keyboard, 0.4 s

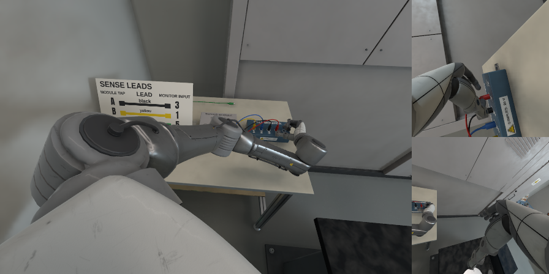R 449 148 160, 0 100 0, 72 0 70, 104, tips 9 -10 133, 25 112 135, 7 113 135, -11 113 131. L 347 638 570, -54 50 67, -76 6 -65, 13, tips 16 -30 122, 18 -72 123, 7 -47 80, -11 -44 71. Base. Head 46 51. Camera 706, 0 77 63, 100 0 0

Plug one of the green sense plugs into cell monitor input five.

L> d1 r51 s3 k1 q3 l6 x1
